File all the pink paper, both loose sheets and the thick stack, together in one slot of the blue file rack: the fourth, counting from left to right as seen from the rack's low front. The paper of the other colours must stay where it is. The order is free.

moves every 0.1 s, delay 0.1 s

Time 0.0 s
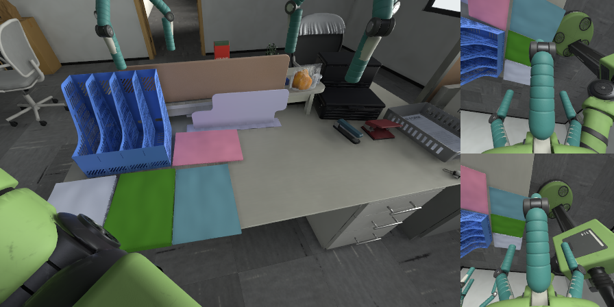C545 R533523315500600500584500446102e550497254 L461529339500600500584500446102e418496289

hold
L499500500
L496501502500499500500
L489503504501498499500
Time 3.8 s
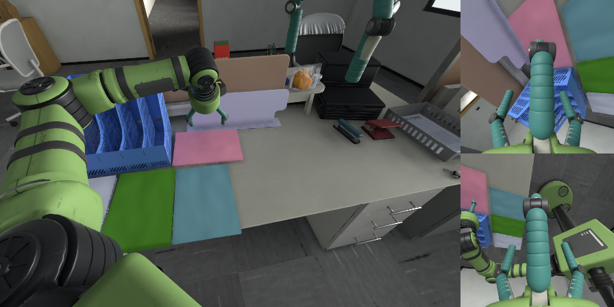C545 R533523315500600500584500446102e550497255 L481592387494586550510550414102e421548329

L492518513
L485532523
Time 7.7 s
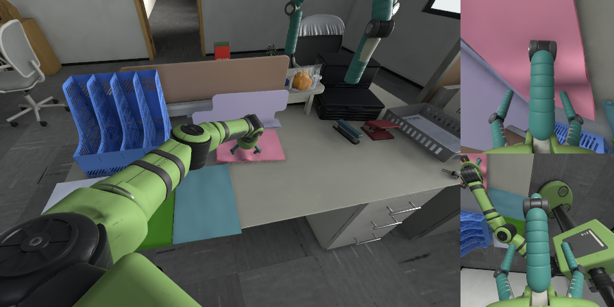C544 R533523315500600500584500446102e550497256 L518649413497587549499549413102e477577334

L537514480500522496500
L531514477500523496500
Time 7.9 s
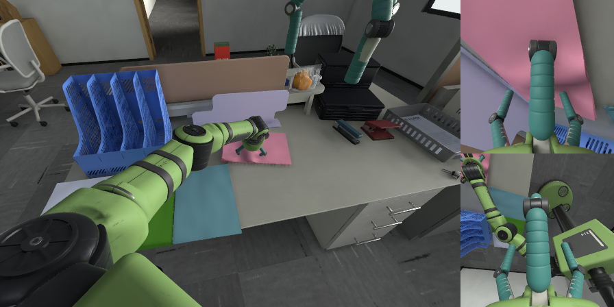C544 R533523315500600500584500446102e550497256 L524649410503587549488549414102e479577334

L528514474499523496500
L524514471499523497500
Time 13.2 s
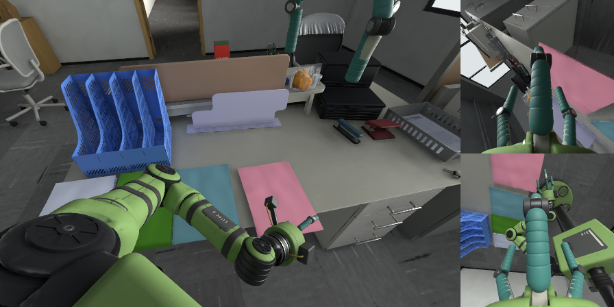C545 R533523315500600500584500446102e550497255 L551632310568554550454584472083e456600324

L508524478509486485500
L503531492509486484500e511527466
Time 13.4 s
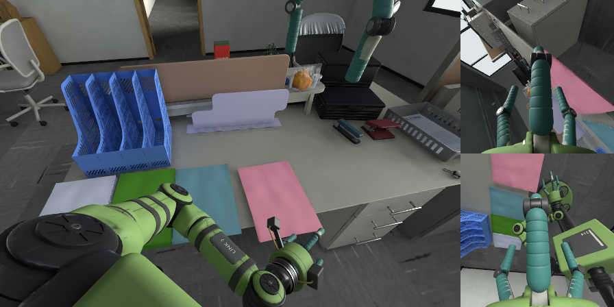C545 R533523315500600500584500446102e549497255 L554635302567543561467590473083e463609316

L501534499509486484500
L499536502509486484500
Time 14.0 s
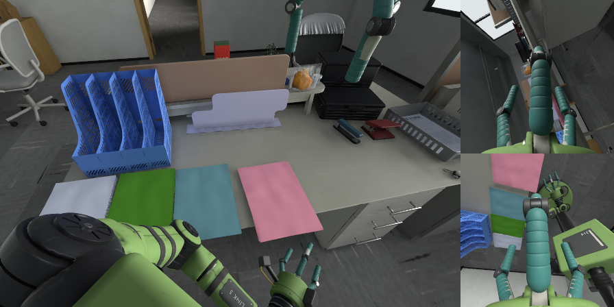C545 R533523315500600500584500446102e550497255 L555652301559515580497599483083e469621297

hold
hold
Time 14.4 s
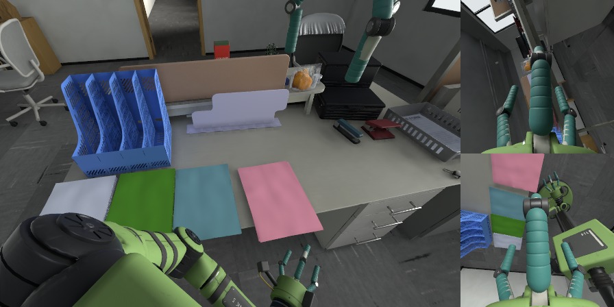C545 R533523315500600500584500446102e550497255 L554655301556510583503599486083e471623293

L495499530500500500496
L492499543e487488527
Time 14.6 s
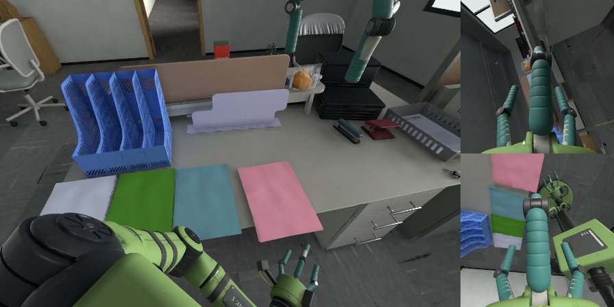C545 R533523315500600500584500446102e550497255 L554655303556510582502599486083e470623294

L492498543500500500471e488487527
L493498539
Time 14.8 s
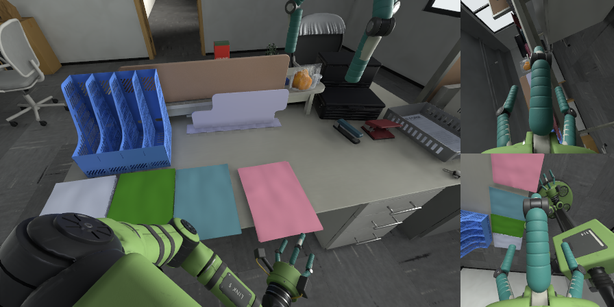C545 R533523315500600500584500446102e550497255 L553655311556510583503599486083e468621298

L494498532500500500460
L496497522500500500460
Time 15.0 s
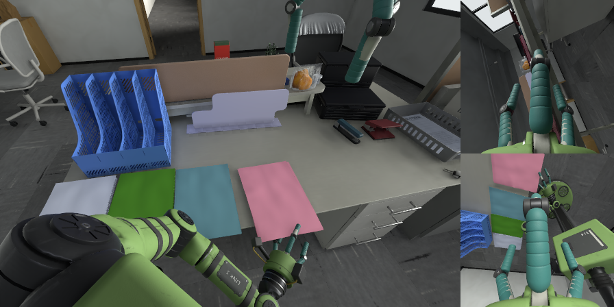C545 R533523315500600500584500446102e550497254 L552654316556510583502599486073e466619302

L497496513500500500460
L499495507500500500474
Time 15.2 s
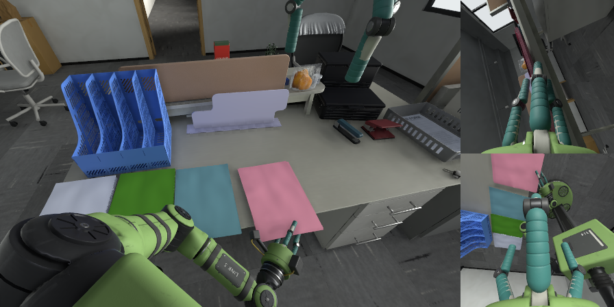C545 R533523315500600500584500446102e550497255 L551654322556510583503599486029e464617305

L500495503
L500496501
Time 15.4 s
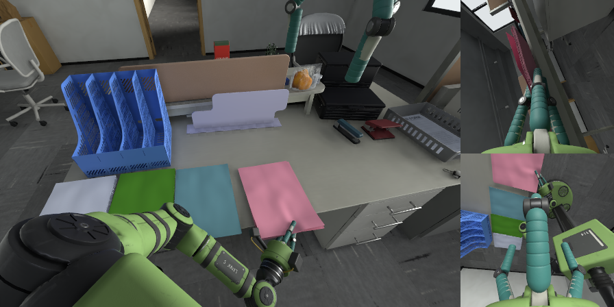C545 R533523315500600500584500446102e550497255 L550653323556510583503599486010e464616306

L500495500
hold
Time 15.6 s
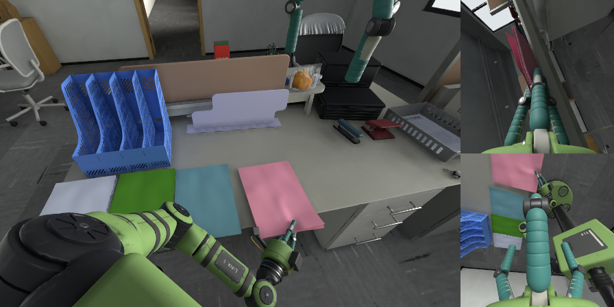C545 R533523315500600500584500446102e550497255 L550652323555510583503599486010e463616306

hold
L500499500
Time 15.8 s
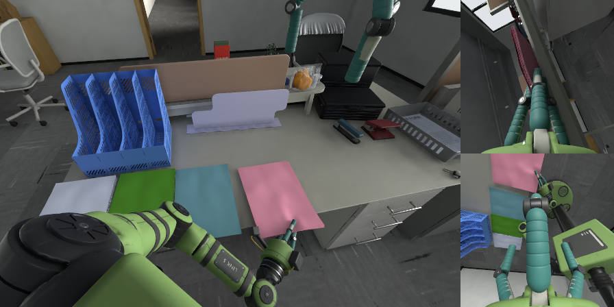C545 R533523315500600500584500446102e550497255 L550651323555510583503599486010e463616306

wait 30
L500489503497500499500
L499476506493500499500
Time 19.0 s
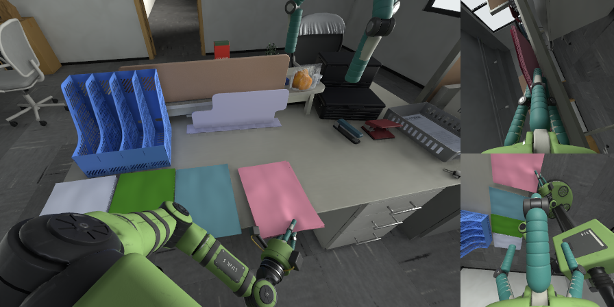C545 R533523315500600500584500446102e550497255 L550651323555510583503599486010e463616307

L498457512488500498500e486482524
L497445516484500497500e484476529
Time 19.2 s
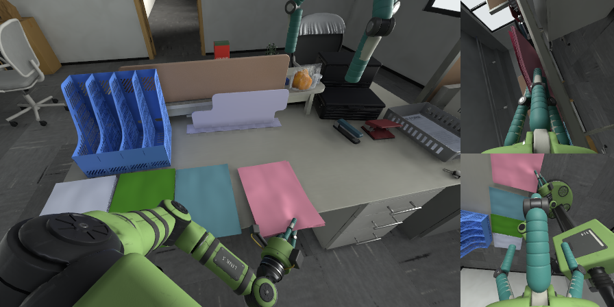C545 R533523315500600500584500446102e550497255 L550648324555513582503598483010e462615308

L496438522483499497500e483471531
L496438526483499497500e483469529
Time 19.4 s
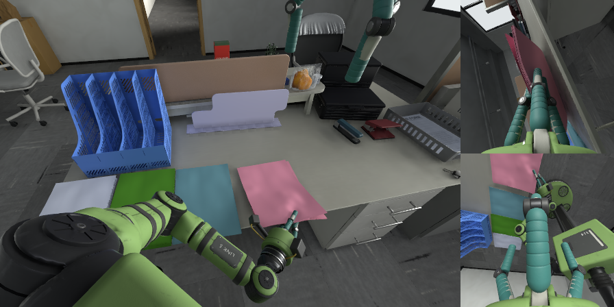C545 R533523315500600500584500445102e550497255 L550639326556519581505596474010e459611313

L495440530484500497500e484467528
L495442533485500497500e483464528
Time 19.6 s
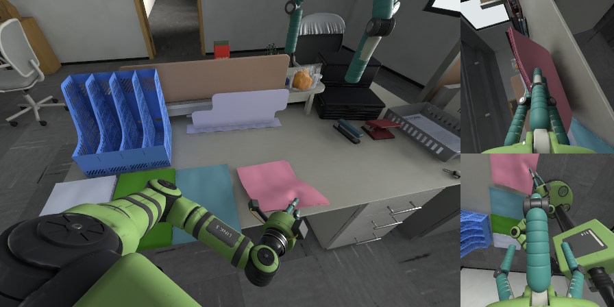C545 R533523315500600500584500446102e550497254 L549628330556527578506593463010e456606318

L493444537485500497500e482461526
L493445539484500497500e481458524
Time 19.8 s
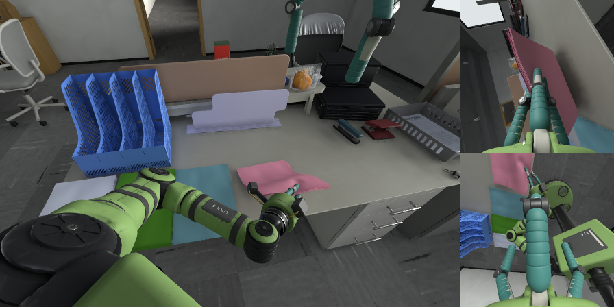C545 R533523315500600500584500446102e550497255 L548618336557534575508589454010e452599324

L492448542483500497500
L492449543482500497500
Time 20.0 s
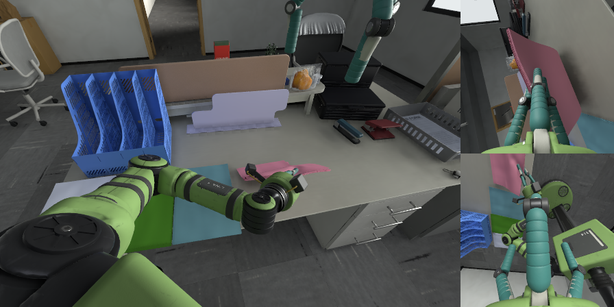C545 R533523315500600500584500446102e550497254 L547611341557538573509585449010e449592328

L489451542482499497500
L485452539481499496500
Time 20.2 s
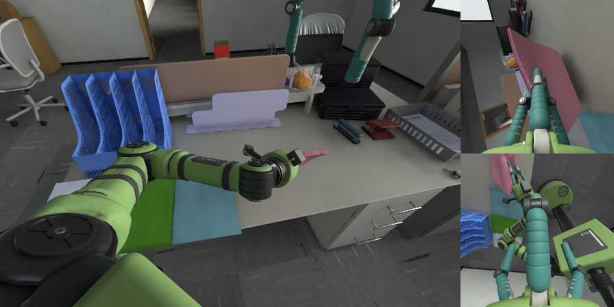C545 R533523315500600500584500446102e550497254 L546602348558544568511579440010e446585331

L477453531481498496500
L468454523481497495500
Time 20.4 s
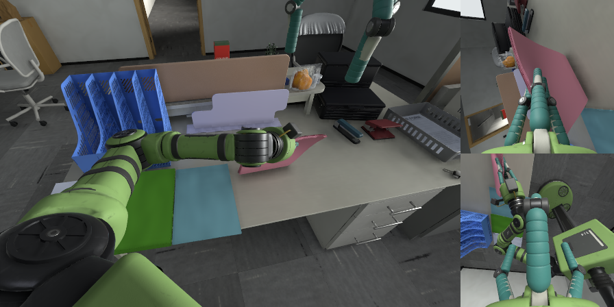C545 R533523315500600500584500446102e550497254 L543591358559552562513570429010e442578333

L459455514482496495500
L453457508482494495500
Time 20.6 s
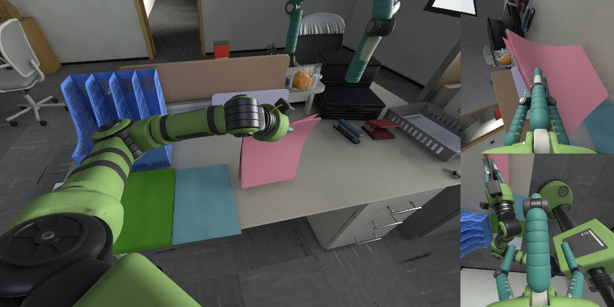C545 R533523315500600500584500446102e550497254 L540585362559556558515563424010e438572333

L449460505484491496500
L447464503486488496500
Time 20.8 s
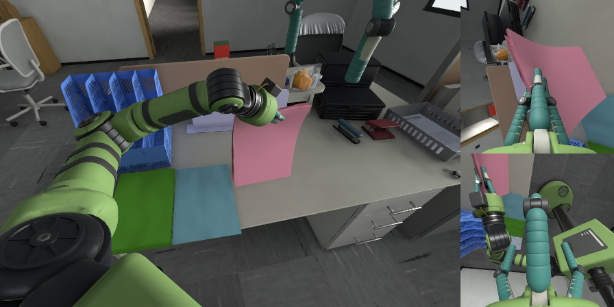C545 R533523315500600500584500446102e550497254 L530575364560561552520551417010e431567332

L446470504488484496500
L446475504490482496500
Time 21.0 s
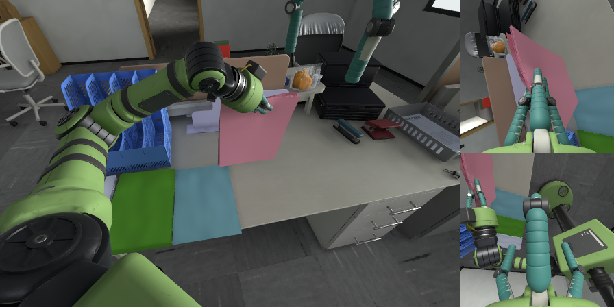C545 R533523315500600500584500446102e550497254 L523570365559563550525545414010e426563331

L445478505492479496500
L445480506494478496504
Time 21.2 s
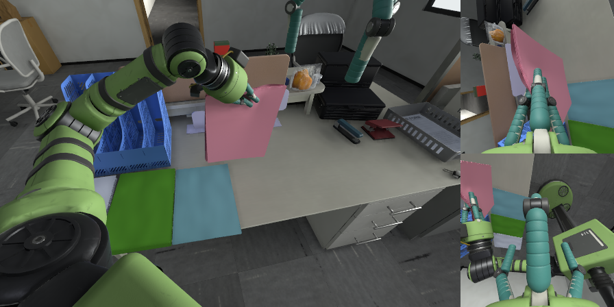C545 R533523315500600500584500446102e550497254 L511564366555566552537536415009e420560328

L444480506494477496500
L445480506494477497490
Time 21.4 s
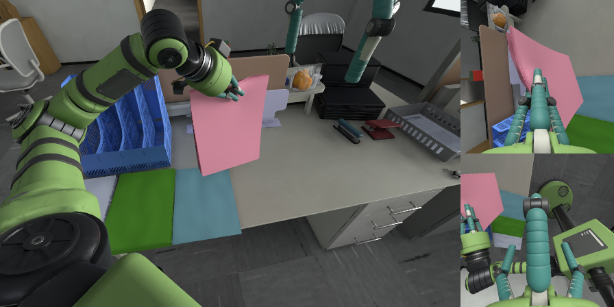C545 R533523315500600500584500446102e550497255 L502560367549567556549532419009e414558324

L446481506494477497500
L449483506495477496500
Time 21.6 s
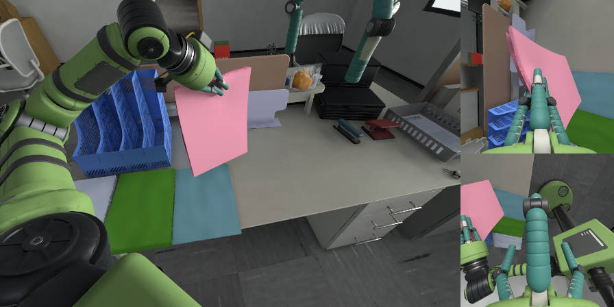C545 R533523315500600500584500446102e550497255 L492557368543568560560528425009e409555321

L452485506495477496500
L455488506496477495504
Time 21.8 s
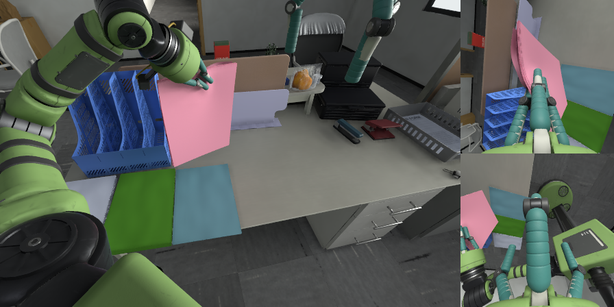C545 R533523315500600500584500446102e550497255 L483553369536569563571524433009e406553318

L459491507497477495500
L462494508498477495500
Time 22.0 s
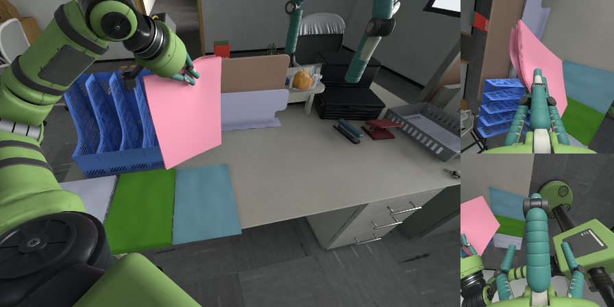C545 R533523315500600500584500446102e550497255 L475551370529570565580520443009e404552315

L464496508499477496500
L466497508499477496500
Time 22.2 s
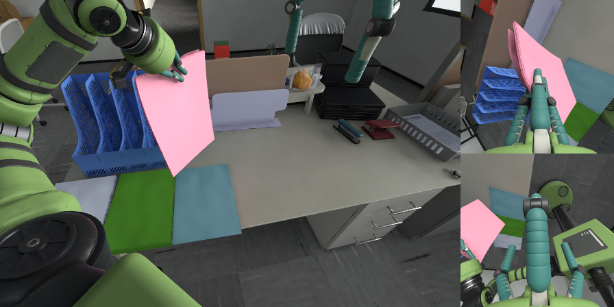C545 R533523315500600500584500446102e550497255 L469550371524570567586517452009e402551313

L467498507499477495500
L467498507499477495500
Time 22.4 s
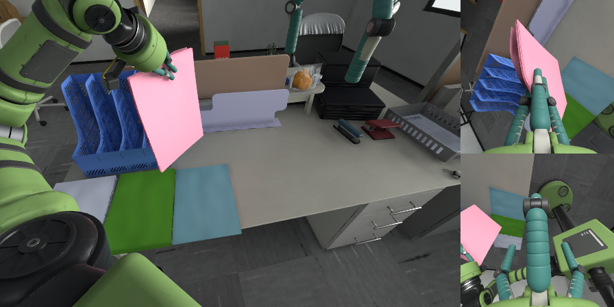C545 R533523315500600500584500446102e550497254 L462549373515570570594513467009e400551311

L466498507499477495500
L467498507499477495500
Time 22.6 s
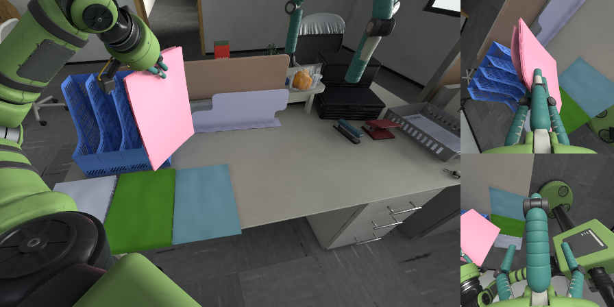C545 R533523315500600500584500446102e550497254 L456549374507570571598510481009e400550310

L467498507499477495500
L468498507499477495500
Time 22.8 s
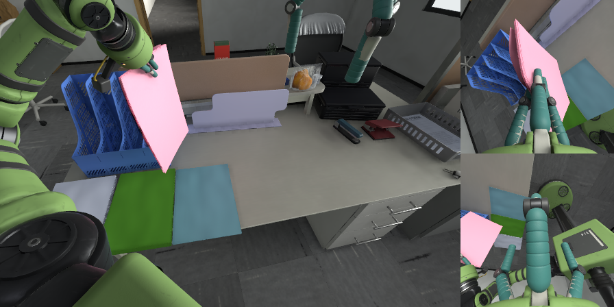C545 R533523315500600500584500446102e550497255 L450549375500570571600507494009e399550310

L471498506499480496500
L477498505499483496500
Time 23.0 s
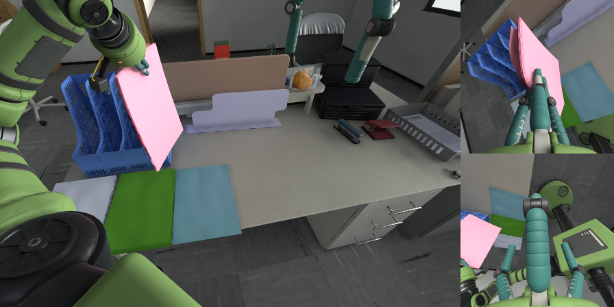C545 R533523315500600500584500446102e550497254 L444549377492571570600503508008e399550310

L484498503500488498500
L490499501500492499500
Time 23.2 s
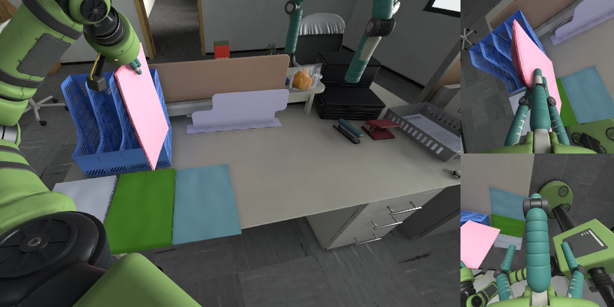C545 R533523315500600500584500446102e550497254 L439549378486572568598501519008e399550310

L495499500
hold
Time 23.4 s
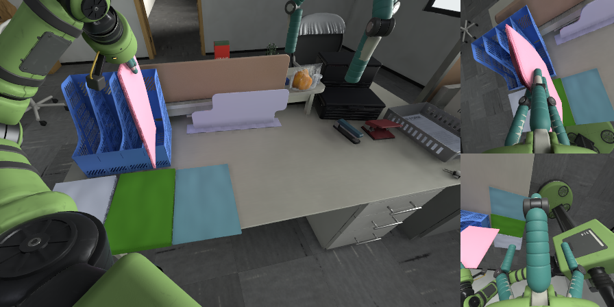C545 R533523315500600500584500446102e550497254 L437549378484572568597500524008e400550310

hold
hold
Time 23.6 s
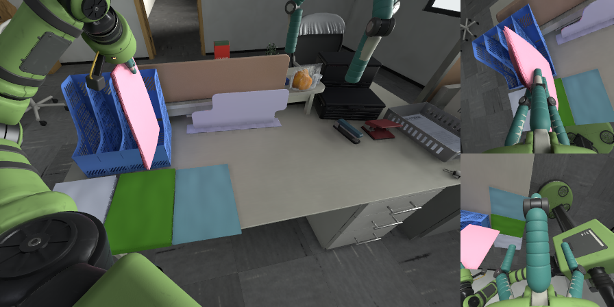C545 R533523315500600500584500446102e550497254 L437549378482572567597500526008e400550310

hold
hold
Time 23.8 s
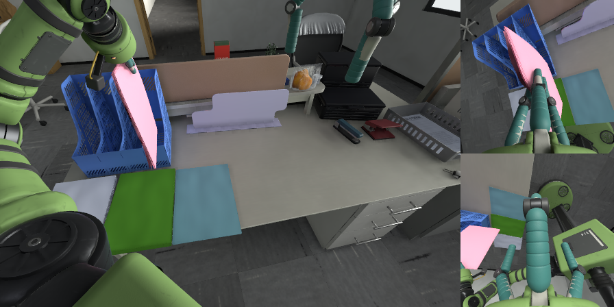C545 R533523315500600500584500446102e550497254 L437549378482572567597500526008e400550310

hold
hold
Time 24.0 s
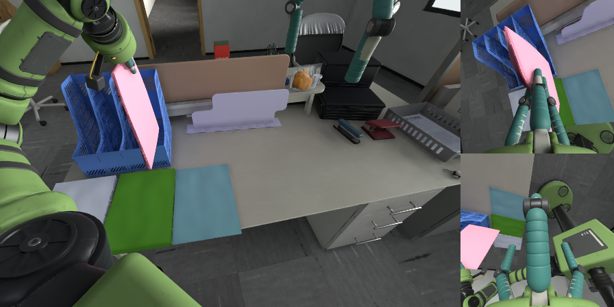C545 R533523315500600500584500446102e550497254 L437549378482572567597500526008e400550310

hold
hold
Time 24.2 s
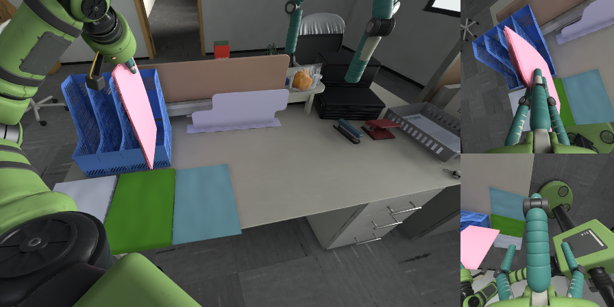C545 R533523315500600500584500446102e550497254 L437549378482572567597500526008e400550310

hold
hold
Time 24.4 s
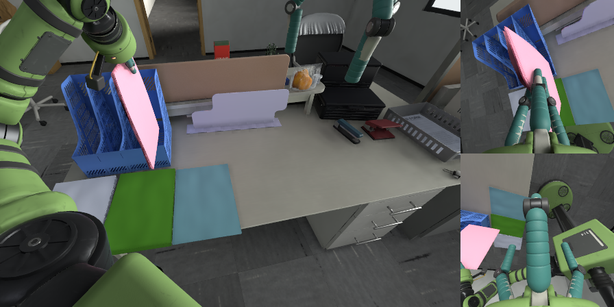C545 R533523315500600500584500446102e550497254 L437549378482572567597500525008e400550310

hold
hold
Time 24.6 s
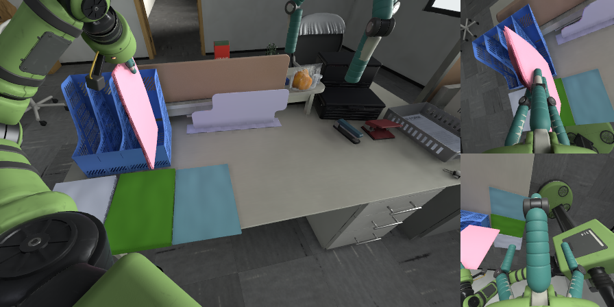C545 R533523315500600500584500446102e550497254 L437549378482572567597500525008e400550310

hold
hold
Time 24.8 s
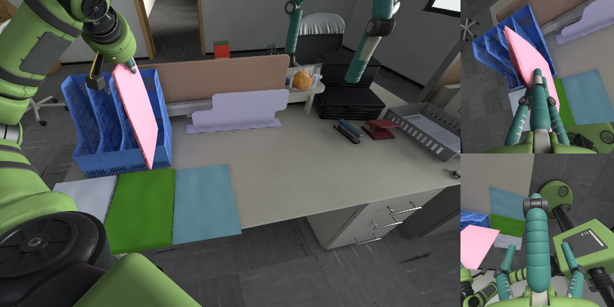C545 R533523315500600500584500446102e550497254 L437549378482572567597500525008e400550310

hold
hold
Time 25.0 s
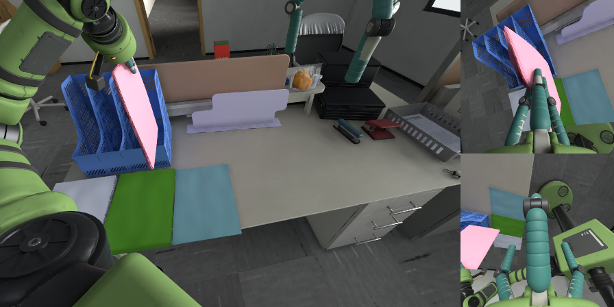C545 R533523315500600500584500446102e550497254 L437549378482572567597500525008e400550310

hold
hold
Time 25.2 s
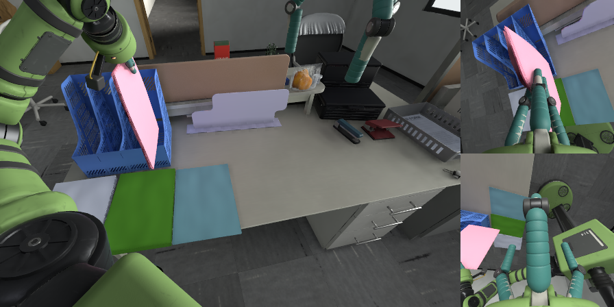C545 R533523315500600500584500446102e550497254 L437549378482572567597500525008e400550310

hold
hold
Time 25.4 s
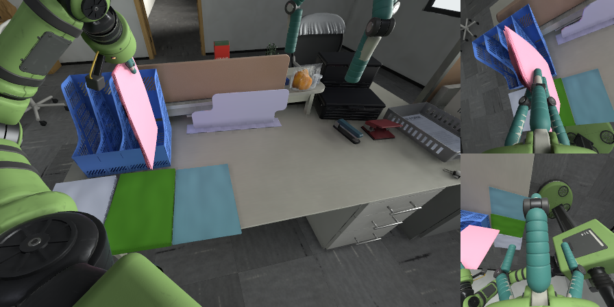C545 R533523315500600500584500446102e550497254 L437549378482572567597500525008e400550310

hold
hold
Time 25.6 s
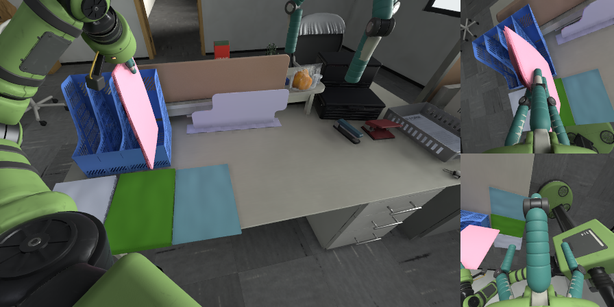C545 R533523315500600500584500446102e550497254 L437549378482572567597500525008e400550310

hold
hold
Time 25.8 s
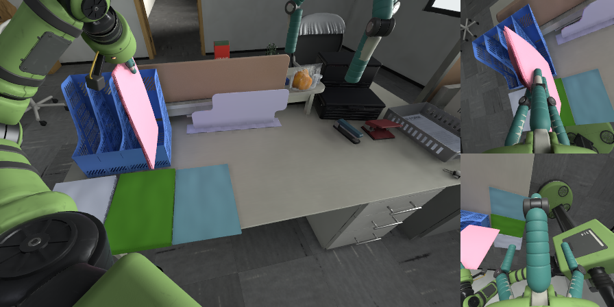C545 R533523315500600500584500446102e550497254 L437549378482572567597500525008e400550310

hold
hold
